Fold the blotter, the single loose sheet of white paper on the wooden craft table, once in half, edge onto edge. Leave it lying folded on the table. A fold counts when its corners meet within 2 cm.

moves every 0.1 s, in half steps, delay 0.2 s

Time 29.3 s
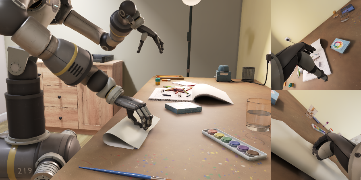C512 R505573443531595490590468470000t515543596i518549602m504552602r489555602l477557592e420493414 L516518534500600500400500496081t513510603i518411604m503410605r489410602l476412586e464509599

R495502502t499495504i500501501m500502502r500497500l500497500
R495502502499500497500t500496502i500500501m500498501r500498500l500498500
R495504502t500497502i500498501m500496501r500498500l500498500
R495504502t500499501i500501501m500499500r500498500l500497500
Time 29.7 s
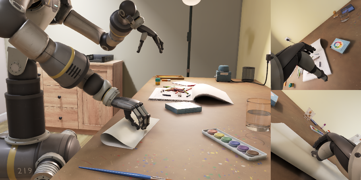C512 R504573443536593488588462470009t513532603i518552604m503555605r489552602l477554592e419494414 L516518534500600500400500496081t513510603i518411604m503410605r489410602l476412586e464509599

R496504500500500500500t501508498i500496499m500498499r500497500l500497500
Rt500495502i500499500m500499500r501500500l500501500
Rt499492502i500499500r500501500l500502500
Rt499490502
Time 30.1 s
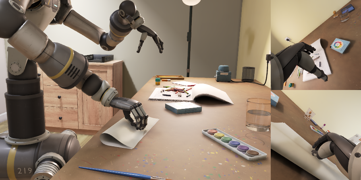C512 R503574444536592488587462470005t513534603i518552605m504552605r489550602l477551592e419494414 L516518534500600500400500496081t513510603i518411604m503410605r489410602l476412586e464509599

R500502500t499490502
R503504499504500512500t499490502
R503506499507500525500t499490502i500501500r500501500
R503506499510500530500t499489502
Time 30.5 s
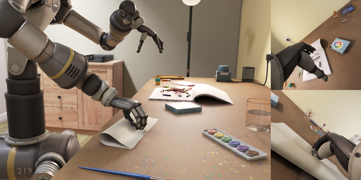C512 R503573443537592488587461470006t513532603i518551605m503551605r489551602l477553592e419494414 L516518534500600500400500496081t513510603i518411604m503410605r489410602l476412586e464509599

R503508497510500530500t499488502
R503508497510498530500t499487503
R503508499511498532500t499487503m500501500r500501500l500501500
R503508499512500535500t499487503
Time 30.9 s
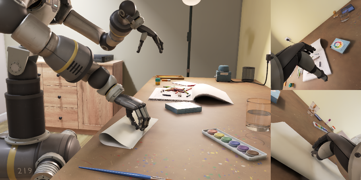C512 R504574443519598493593480468008t513530603i518552605m503551605r489552602l477553592e421491414 L516518534500600500400500496081t513510603i518411604m503410605r489410602l476412586e464509599

R503506499512500535500t499486502i500502500m500502500r500502500l500502500
R500504500511500537500
R500502500512500535500e529492508
R497502501509500525500t500498499i500505500m500505500r500503500l500503500
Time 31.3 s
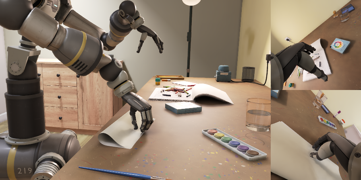C512 R504574443495600502594505468015t512523605i518551605m504551605r489553602l477554592e425489414 L516518534500600500400500496081t513510603i518411604m503410605r489410602l476412586e464509599

R495502502506498513500t501506499i500503501m500504500r500501500l500502500
R492502503501498507500t501505499i500507501m500507500r500504500l500504500
R492502503502500505500t501504499
R492504503502500505500t500498499i500509500m500505500r500505500l500505500
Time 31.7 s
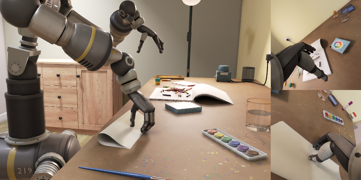C512 R504573443477597508592524469024t512518605i518555605m503556605r489556602l477557592e429488415 L516518534500600500400500496081t513510603i518411604m503410605r489410602l476412586e464510599

R493504501t500500499i500506500m500500501r500502500l500502500
R492504503t500496500i500508500m500503500r500504500l500504500
R492504503500500500500m500502500
R492504503499500497500t500494500i500510500m500506500r500505500l500505500
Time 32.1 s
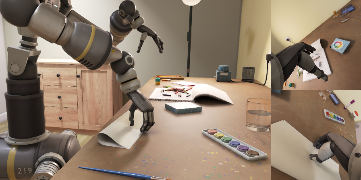C512 R503573444475597509591526469028t513519604i518560605m503561605r489560602l477561592e429487415 L516518534500600500400500496081t513510603i518411604m503410605r489410602l476412586e464510599

R492504503499500497500t500498500i500507501m500503500r500502500l500502500
R490504503499500497500t500495500i500510500m500506500r500504500l500504500
R490504503498500495500t500498500i500508501m500504500r500502500l500502500
R490504503499500493500t500495500i500511500m500506500r500505500l500505500
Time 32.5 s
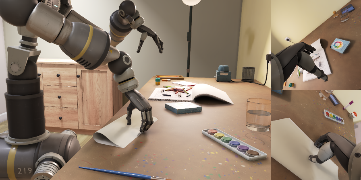C512 R501572444478597508592524469037t513515604i517566605m503565605r489564602l476566592e428487414 L516518534500600500400500496081t513510603i518411604m503410605r489410602l476412586e464510599

R493506501499500493500t500498500i500508500m500503500r500502500l500502500
R493506501498500495500t500495500i500510499m500503500r500505500l501505500
R490506503496500494500t500497500i501507500m500500501r500502500l501502500
R490506503497500492500t500494500i501510499m500503500r500505500l500504499
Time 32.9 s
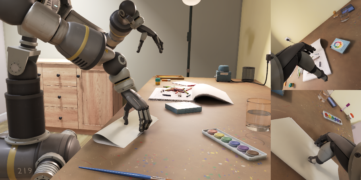C512 R500572445483598506593519468047t512512604i517571605m503571605r489568602l476570592e426486413 L516518534500600500400500496081t513510603i518411604m503410605r489410602l476412586e464510599

R492506503499500493500t500497500i501506500m500500501r500502500l500501500
R492506503499500493500t500495500i500504500m500504500r500505500l500503499
R490506503499500493500t500497500i500496500m500503500r500503500
R490506503498500495500t500494500i500498500m500506500r500505500l500504498
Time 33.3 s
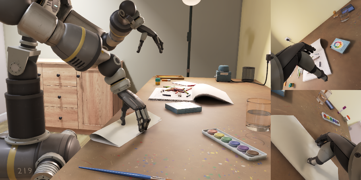C512 R499573445488599504594512468057t512507604i518580605m503573605r489573602l477574592e424486413 L516518534500600500400500496081t513510603i518411604m503410605r489410602l476412586e464510599

R490506503498500495500t500497500i500497500m500504500r500502500l500504499
R490506503499500493500t500495500i500502500m500506500r500505500l500506498
R492506503499500493500t500493500i500506500m500509500r500507500l499508497
R495508502497500492500t500492500i500505501m500511500r500508500l499507497
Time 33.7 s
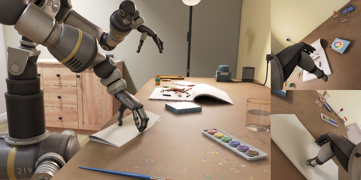C512 R497573446494600502594507468063t512502604i518578605m503578605r489577602l477576591e423486412 L516518534500600500400500496081t513510603i518411604m503410605r489410602l476412586e464510599

R497508501497500492500i500505500m500510500
R498508499499500493500
R498508499500500496500t501496499m500504500l500501499
R496506500499500497500m500497500
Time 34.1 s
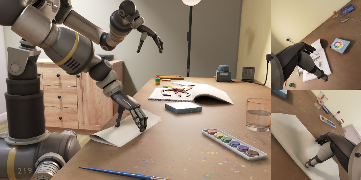C512 R496574446501600499595499468079t512495605i518585605m503589605r489586603l476584588e421487412 L516518534500600500400500496081t513510603i518411604m503410605r489410602l476412586e464510599

Rt501496499i500502500m500497501r500502500l500502499
R497498501t501496499
R496488500m500499500
R489472506t501496499i500502500m500502500r501503500l500503498
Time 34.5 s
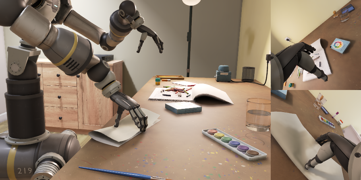C512 R496574446502600499595498468080t512493604i518586605m503588605r489586603l477583588e421487412 L516518534500600500400500496081t513510603i518411604m503410605r489410602l476412586e464510599

R477462519502500501500t500498500
R466456540503502508500
R459454559505502515500t499501500
R461458575505502519500
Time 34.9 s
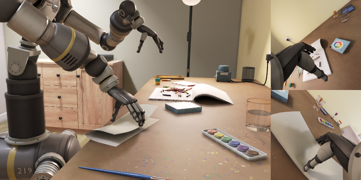C512 R493569448502600500595498468080t513488603i518588605m503589605r490590602l477586587e419484411 L516518534500600500400500496081t513510603i518411604m503410605r489410602l476412586e464510599

R468464584507502520500
R482474592507502520500e546528521
R494484590507502520500e557536530
R503494577505502515500e556538533
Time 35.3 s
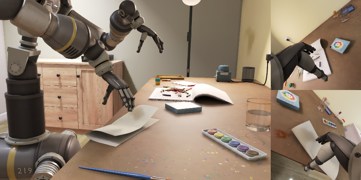C512 R485560463490599504593511466080t512489603i518588605m503590606r490590602l477585587e421484411 L516518534500600500400500496081t513510603i518411604m503410605r489410602l476412586e464510599

R509504558504502510500
R507506531
R504502510501500503500
hold
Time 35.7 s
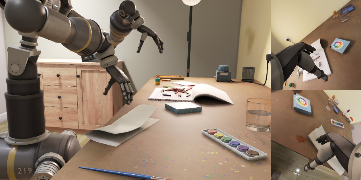C512 R485558481478597509591524465080t512489603i518588605m503590606r490590602l477586587e433493418 L516518534500600500400500496081t513510603i518411604m503410605r489410602l476412586e464510599

hold
hold
hold
hold
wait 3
